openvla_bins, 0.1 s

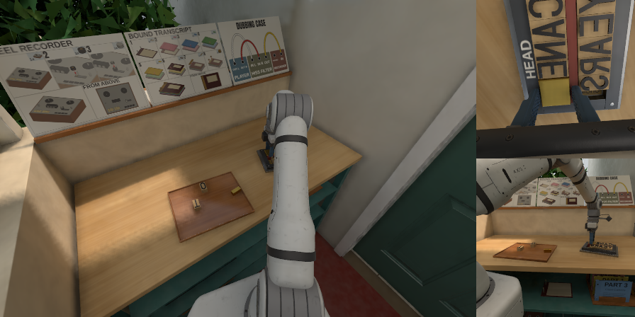R 158 -38 1001, 0 73 68, 20 67 -72, 45. Base. Camera 695, 0 -73 -68

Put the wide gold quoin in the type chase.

128 126 126 128 127 129 104 128 128 128
